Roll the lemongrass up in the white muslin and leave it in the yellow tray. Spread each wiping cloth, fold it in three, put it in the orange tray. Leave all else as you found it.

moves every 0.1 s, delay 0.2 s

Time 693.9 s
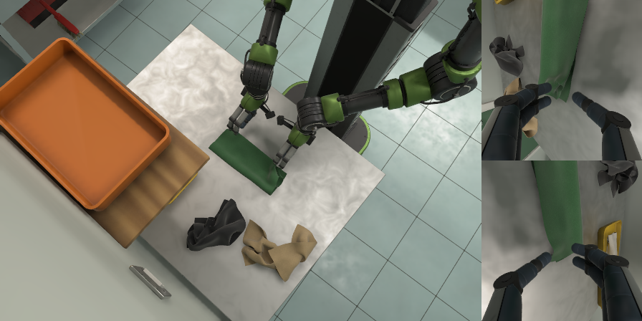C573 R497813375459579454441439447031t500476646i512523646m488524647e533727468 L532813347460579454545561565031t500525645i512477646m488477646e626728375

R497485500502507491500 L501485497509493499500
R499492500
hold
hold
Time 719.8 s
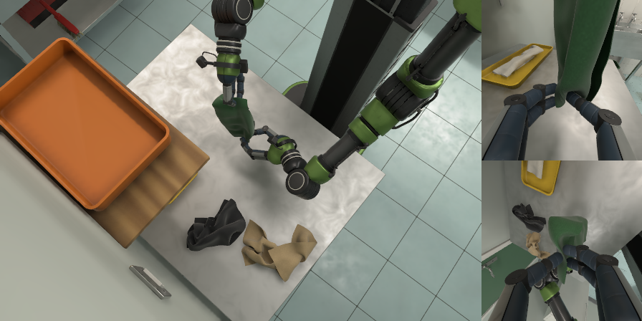C573 R494752369508592461525536590001t500493642i512510644m488512645e549723472 L505798359419537545549500587008t500513645i512488647m488488647e597729363

Lt500495500i500505500m500506500
Lt500494500i500506500m500506500
Lt500496499i500507499m500507499
Lt500498499i500509499m500508499
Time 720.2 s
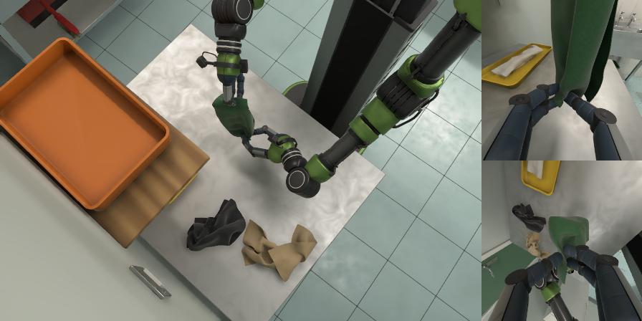C573 R494752369508592461525536590001t500493642i512510644m488512645e549723472 L505798360419537545549500587001t500509646i512491648m488492648e598729363

Lt500492496i500508496m500508496
Lt500481491i500515492m500514492
Lt500473485i500521488m500520488
Lt500473484i500522488m500522488
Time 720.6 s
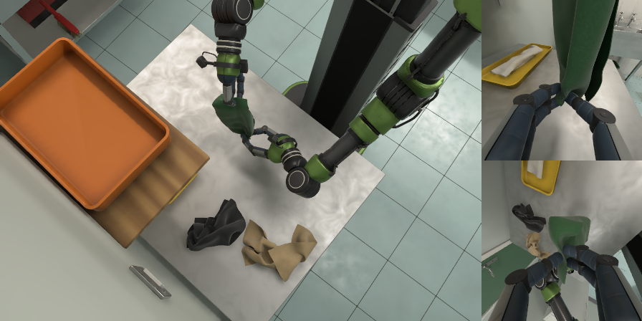C573 R494752369508592461525536590001t500493642i512510644m488512645e549723472 L505798360419537545549500587000t500509646i512493648m488494648e598729363

hold
hold
hold
hold
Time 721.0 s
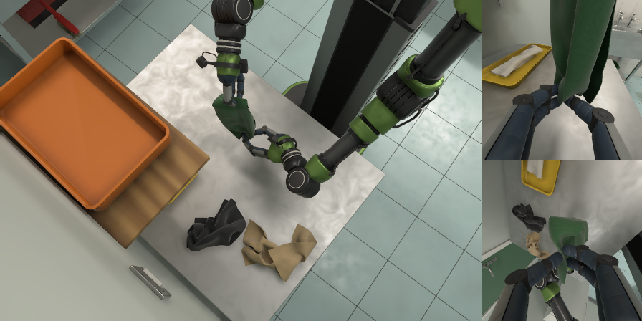C573 R494752369508592461525536590001t500493642i512510644m488512645e549723472 L505798360419537545549500587000t500506645i512494647m488494647e598729363

hold
hold
R499498502 L504495498500498499500
R497497504 L508489494500496498500
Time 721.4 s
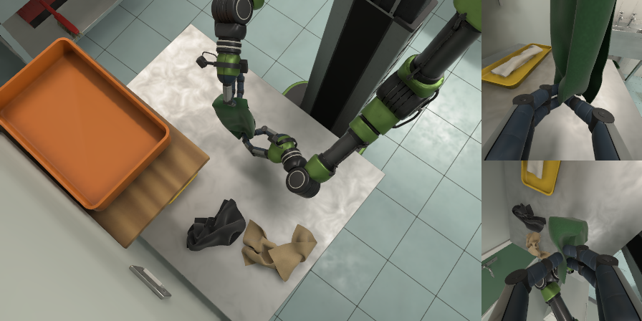C573 R494752369508592461525536590001t500493642i512510644m488512645e549723472 L505798360419537545549500587000t500506645i512494647m488494647e598729363

R495496507 L514481489500492498500
R494496508 L517475485499490497500
R493497509 L519471483499488497500
R493498508 L518468483499488497500
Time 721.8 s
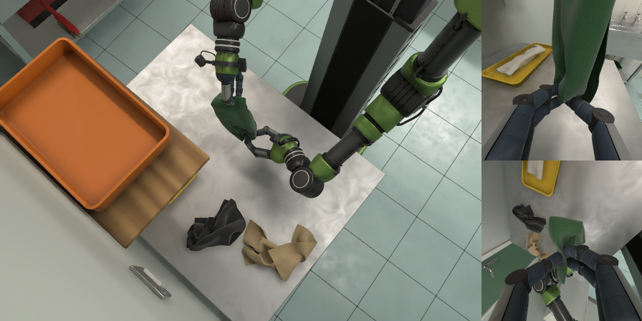C573 R493752370508592461525536590001t500493642i512510644m488512645e550723471 L507794357417539540544499590000t500506645i512494647m488494647e605730368

R494499507 L517467485499488497500
R495500506 L516466485499488497500
R496501505 L515465486500488497500
R497502504 L514464487500488497500
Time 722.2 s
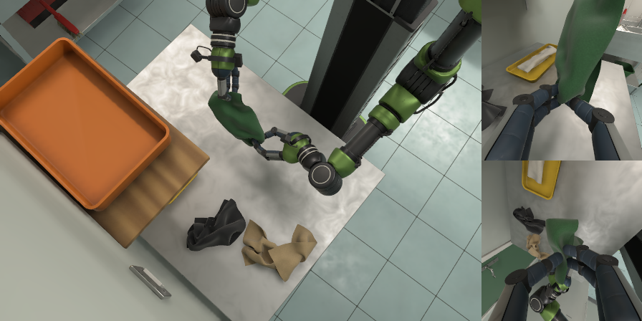C573 R491751373508592461525536590001t500493642i512510644m488512645e552723469 L513783351414544528530499595000t500506645i512494647m488494647e614729377

R498503502 L513463489499488497500
R499503502 L512463490499488497500
R500504501 L510462491499488497500
R501505500 L509462491499488497500
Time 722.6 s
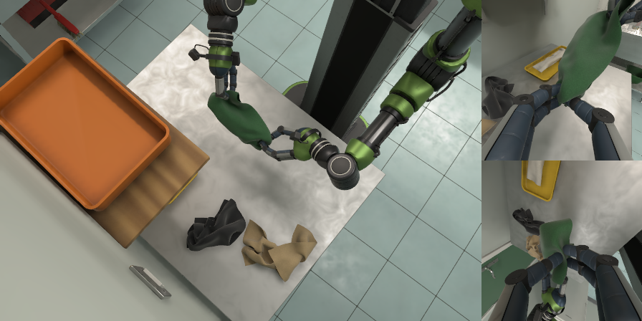C573 R489752374508592461525536590001t500493642i512510644m488512645e552723469 L518771346413547515516499599000t500506645i512494647m488494647e620728385

R503505498 L508461492499488497500
R504505497 L507462494499488497500
R504504497 L505468496500490498500
R503503497 L503476498500493499500
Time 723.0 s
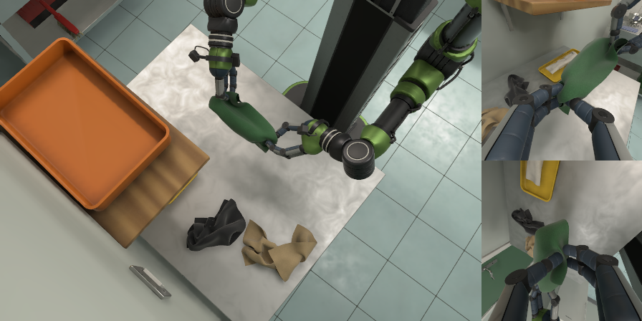C573 R490754374508592461525536590001t500493642i512510644m488512645e552723469 L521758342414551502502500600000t500506645i512494647m488494647e624727390

L502487499500496500500
L501494499
hold
L500499500500500500500
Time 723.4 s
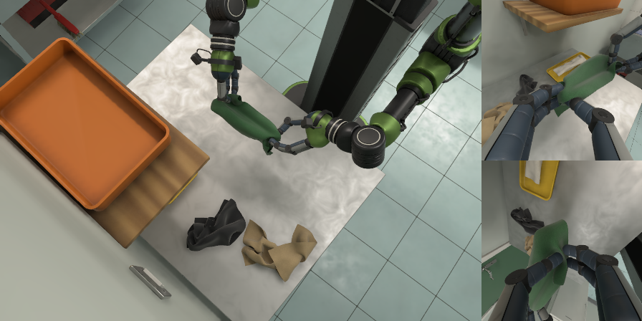C573 R491755373508592461525536590001t500493642i512510644m488512645e552723470 L522750341415553495494500600000t500506645i512494647m488494647e626726392

R501500501
hold
hold
hold
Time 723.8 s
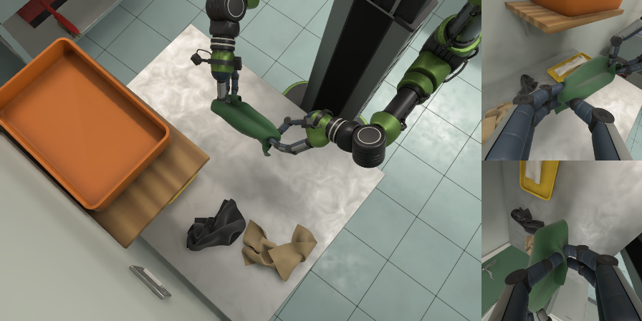C573 R491755373508592461525536590001t500493642i512510644m488512645e552723470 L522750341415553495494500600000t500506645i512494647m488494647e626726392

hold
Rt500515492i500488495m500484494
Rt500504497i500497498m500494497
Rt500488502i500510501m500507500
Rt500480503i500516502m500514501
Rt500479503i500517502m500516501
Rt500488502i500510501m500510501
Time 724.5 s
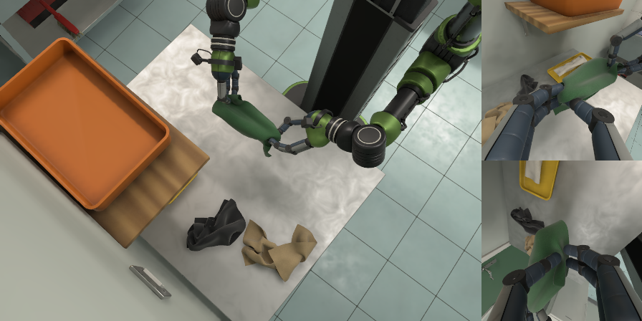C573 R491755373508592461525536590017t500484644i512517645m488517645e552723470 L522750341415553495494500600000t500506645i512494647m488494647e626726392

Rt500496501i500504501m500503501
hold
Rt500501500
Ri500499500
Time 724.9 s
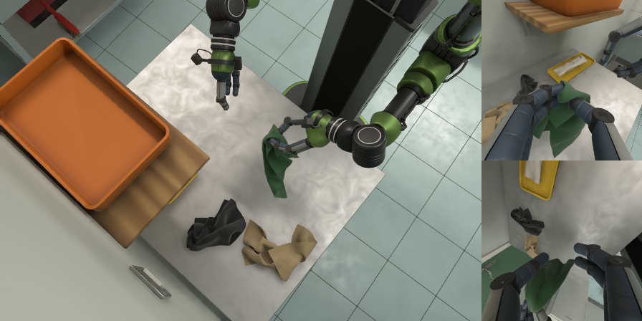C573 R491755373508592461525536590038t500472646i512527647m488526647e552723470 L522750341415553495494500600000t500506645i512494647m488494647e626726392

L501499500
L501497500
R496500502 L501495499
R487501506501500499500 L501492499500499501500
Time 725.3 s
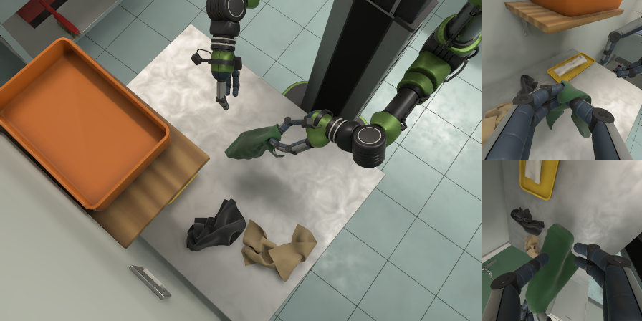C573 R491755373508592461525536590037t500473646i512526647m488526647e552723470 L522750341415553495494500600000t500506645i512494647m488494647e626726392

R478502509502500498500 L502490498
R474504509502500495500 L502488498500499501500
R475507506501502492500 L502488497500499501500
R478511503499504487500 L501488497500499502500
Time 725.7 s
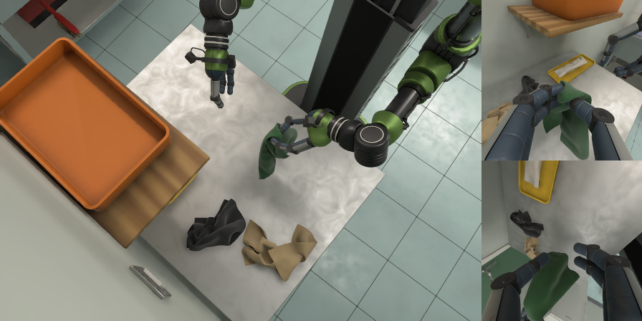C573 R485756375510592462526534590037t500473646i512526647m488526647e551724464 L523747341415552494493500600000t500506645i512494647m488494647e626726392

R482515500498506484500 L502488498
R484518498498507482500 L502488498499499501500
R486520498498507481500 L502488499499499501500
R488522498497508481500 L502488498
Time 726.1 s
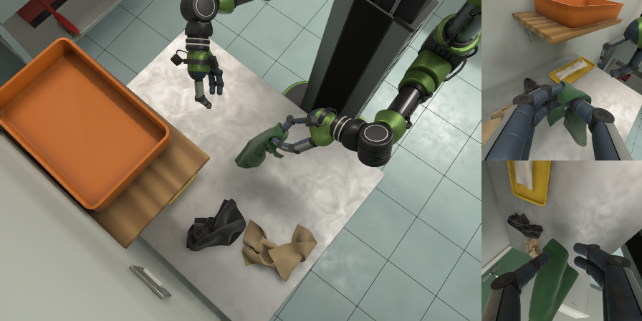C573 R478760375524588459537530588037t500473646i512526647m488526647e545727456 L523743339414551493492500600000t500506645i512494647m488494647e625726393

R490523498497508481500 L502488498500499502500
R492522498497508481500 L503488498
R495521499497507481500 L503488498500499502500
R497518500497506481500 L502488498
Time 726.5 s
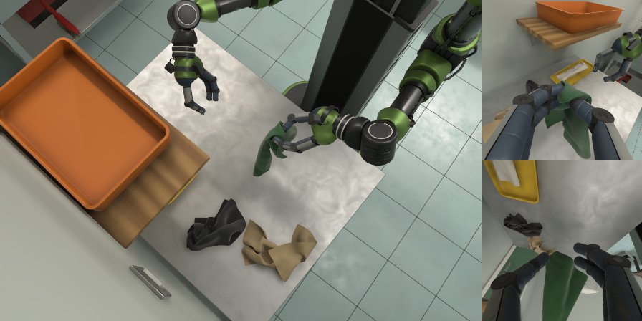C573 R474768374540579453551523583037t500473646i512526647m488526647e540729451 L523739338414550492491500600000t500506645i512494647m488494647e625726393

R499517500497505481500 L502489498500499501500
R501515500497504480500 L502488498500499501500
R502515501497504480500 L503488498500499501500
R504513501497503480500 L503488498500499501500
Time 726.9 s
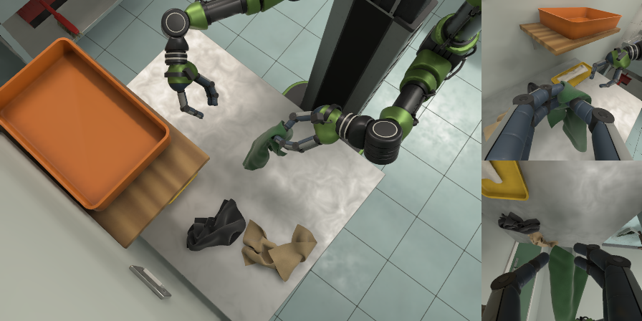C573 R474774374554566448561513578037t500473646i512526647m488526647e534729448 L524735338413548491490500599000t500506645i512494647m488494647e624726393

R505512501497503482500 L503489499500499501500
R505509500497503486500 L502491499
R505506500498502490500 L501493500
hold
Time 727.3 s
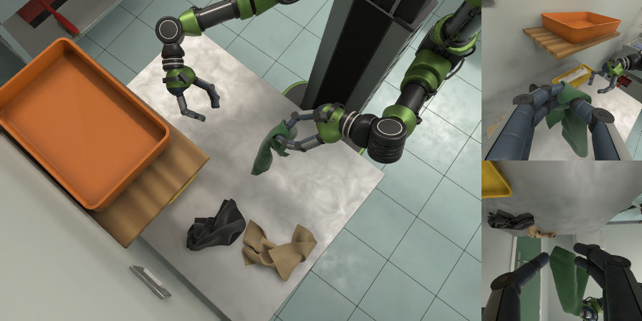C573 R475778374565550443565502576037t500473646i512526647m488526647e530730446 L524731337413548490489500599000t500506645i512494647m488494647e624726393

L501498501500500501500
hold
hold
hold
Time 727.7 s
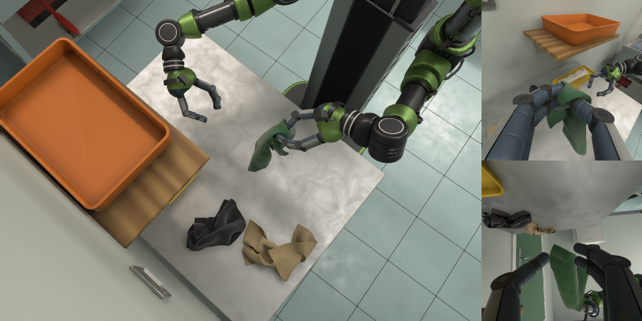C573 R476779373567547442566500575037t500473646i512526647m488526647e529730446 L524730337412547490489500599000t500506645i512494647m488494647e624726393

L501500500
hold
hold
hold
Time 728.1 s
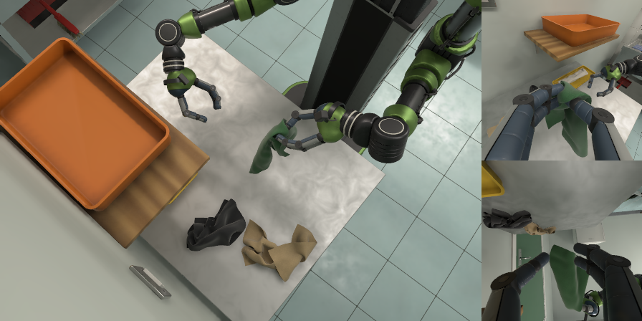C573 R476779373566547442566500575037t500473646i512526647m488526647e529730446 L524730337412547490489500599000t500506645i512494647m488494647e624726393

hold
hold
hold
hold
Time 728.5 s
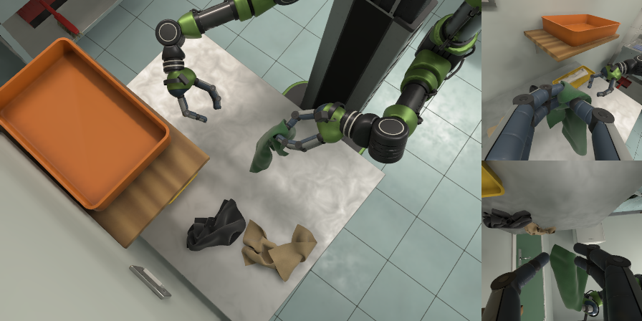C573 R476779373566547442566500575037t500473646i512526647m488526647e529730446 L524730336412547490489500599000t500506645i512494647m488494647e624726393

hold
hold
hold
hold
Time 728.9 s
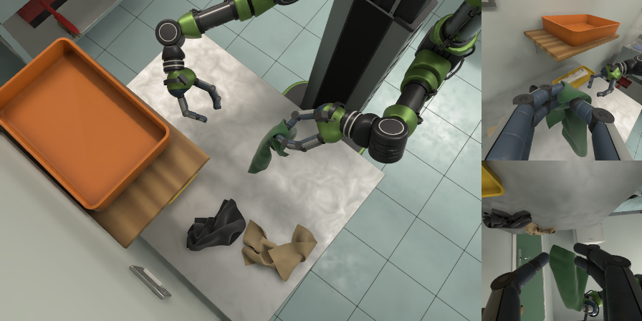C573 R476779373566547442566500575037t500473646i512526647m488526647e529730446 L524730336412547490489500599000t500506645i512494647m488494647e624726393

hold
hold
hold
hold
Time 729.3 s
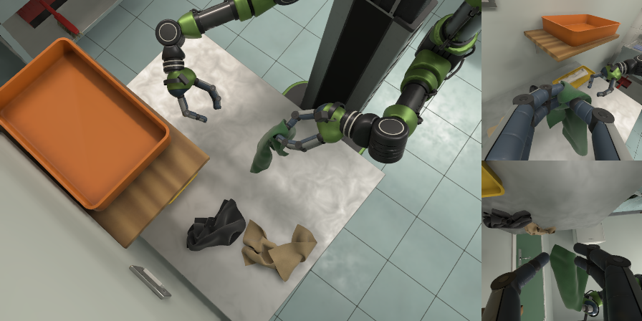C573 R476779373566547442566500575037t500473646i512526647m488526647e529730446 L524730336412547490489500599000t500506645i512494647m488494647e624726393

hold
hold
hold
hold
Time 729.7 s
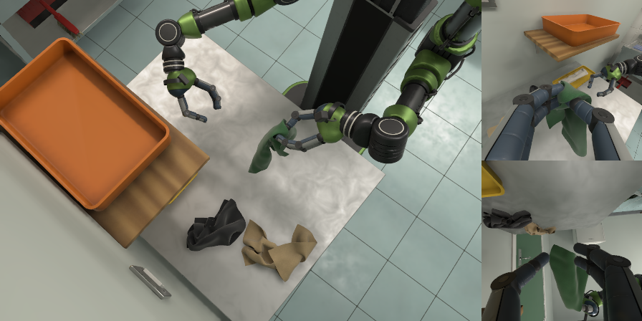C573 R476779373566547442566500575037t500473646i512526647m488526647e529730446 L524730336412547490489500599000t500506645i512494647m488494647e624726393

hold
hold
hold
hold
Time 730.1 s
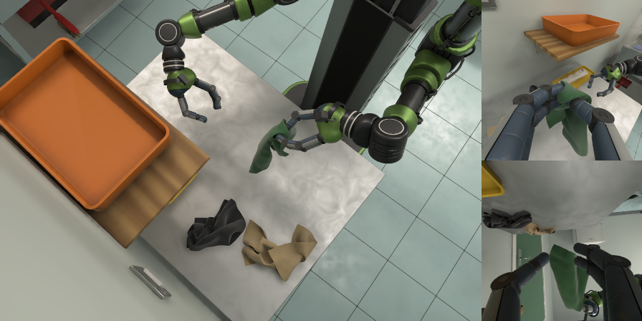C573 R476779373566547442566500575037t500473646i512526647m488526647e529730446 L524730336412547490489500599000t500506645i512494647m488494647e624726393

hold
hold
hold
hold
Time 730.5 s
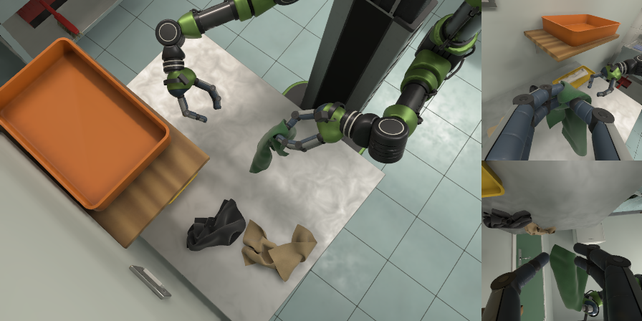C573 R476779373566547442566500575037t500473646i512526647m488526647e529730446 L524730336412547490489500599000t500506645i512494647m488494647e624726393

hold
hold
R501501502500499499500t500502499i500498499m500497499 L500500503498501500500
R501502502499498498500t500509498i500493498m500493498 L499500505496503501500
R500503503498496497500t500503499i500497499m500497499 L498500509494506501500
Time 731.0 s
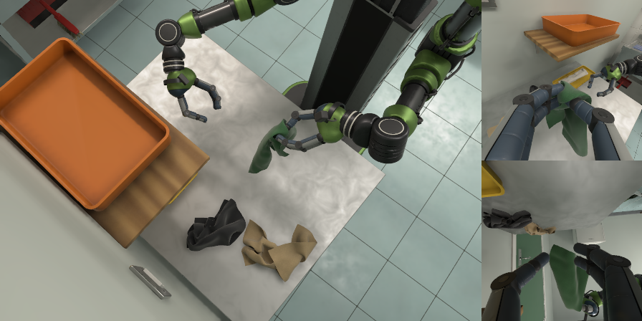C573 R476779373566547442566500575037t500473646i512526647m488526647e529730446 L524730337412547490489500599000t500506645i512494647m488494647e624726393

R501504504498495497500t500509498i500493499m500493499 L497500511493508502500
R500505505498494496500t500498501i500501501m500501501 L496501512491510502500
R501506505498494496500m500502501 L496501513491510502500
R501506504498494496500 L495501513491510502500
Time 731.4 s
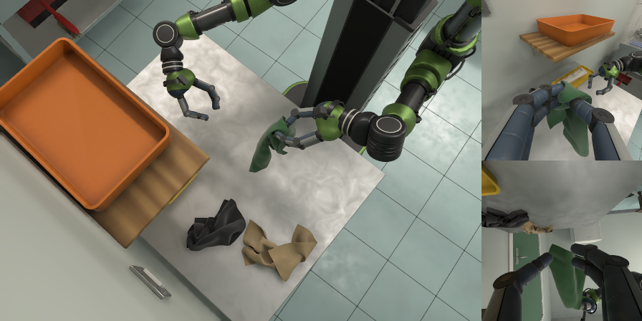C573 R476780374571544444562499578023t500480644i512520645m488520646e525730445 L523730339411545493496507600000t500506645i512494647m488494647e624726392

R501505504498493496500 L495500513491510502500
R501505505498493496500 L496500513491510502500
R500505505497494496500 L496500513491510502500
R501506505497494496500 L496500513491510503500
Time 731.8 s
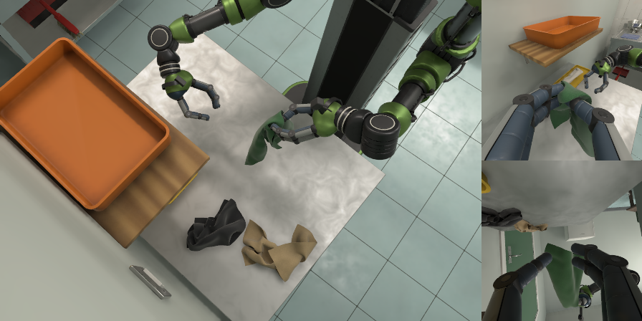C573 R476782376577538449556498583029t500476645i512523646m488522647e519729443 L521731344409542499507518598000t500506645i512494647m488494647e625727390

R501505504498494496500 L495501513491510503500
R501505504498493496500 L496501513491510502500
R501505505498493496500 L496501513491510502500
R501506505498493496500 L496500512491510502500
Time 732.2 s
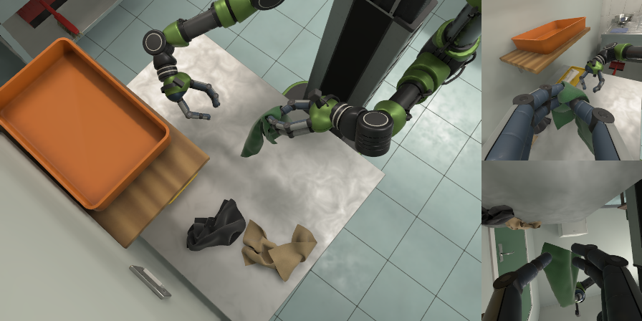C573 R476784377582533454550498587029t500476645i512523646m488522647e513729441 L519731348408539505518529594000t500506645i512494647m488494647e625727388

R501505505498494496500 L496500512491510502500
R501505504498494496500 L496500513491510502500
R501505504498494496500 L495500513491510502500
R501505504497494496500 L495500513491510502500
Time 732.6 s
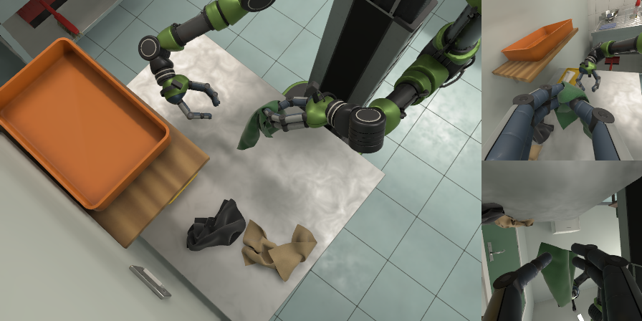C573 R477786379587527460543498590029t500476645i512523646m488523647e506727439 L517731352408538512528539588000t500506645i512494647m488494647e625727386

R501505504497494496500 L495501512490510502500
R501506504498493496500 L496501513491510502500
R501505504498493497500 L496501512491510502500
R501504504498495497500 L497500510493508502500
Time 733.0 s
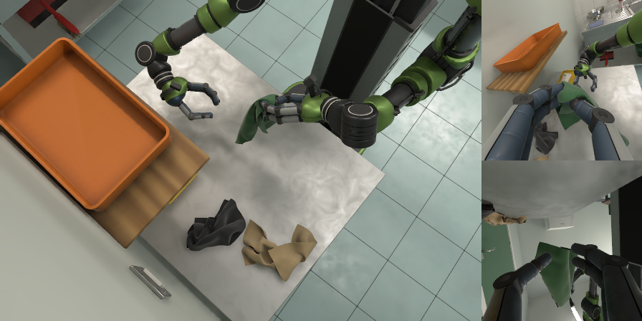C573 R477788380591521465536499593029t500476645i512523646m488523647e498725436 L515732357409538519537549579000t500506645i512494647m488494647e624728384

R502502503499497498500 L498500507494506502500
R502501502499498499500 L500499505497504501500
R502500501
L501499501
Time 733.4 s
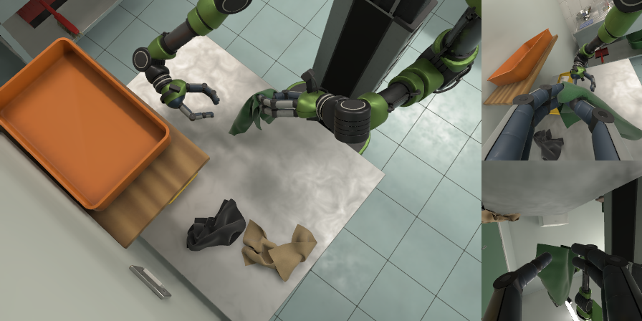C573 R477789381594517470531500595029t500476645i512523646m488523647e492723434 L514732360410537524543557571000t500506645i512494647m488494647e623728382

hold
hold
hold
hold
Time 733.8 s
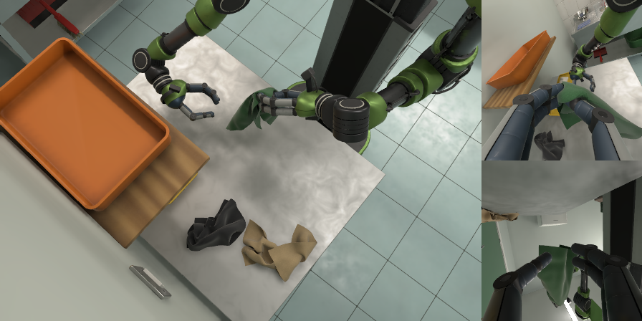C573 R477790382594517471530500595029t500476645i512523646m488523647e491722434 L514732361411538525543557570000t500506645i512494647m488494647e623728382

hold
hold
hold
hold
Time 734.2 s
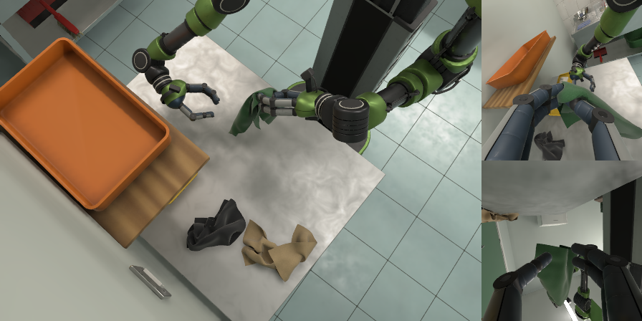C573 R477790382594517471530500595029t500476645i512523646m488523647e491722434 L514732361411538525543557570000t500506645i512494647m488494647e623728382

hold
hold
hold
hold
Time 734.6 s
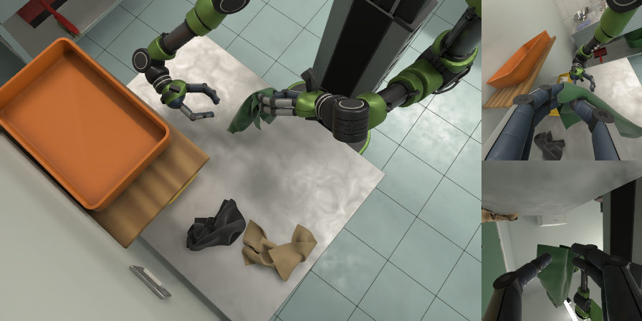C573 R477790382594517471530500595029t500476645i512523646m488523647e491722434 L514732361411538525543557570000t500506645i512494647m488494647e623728382

hold
hold
hold
hold
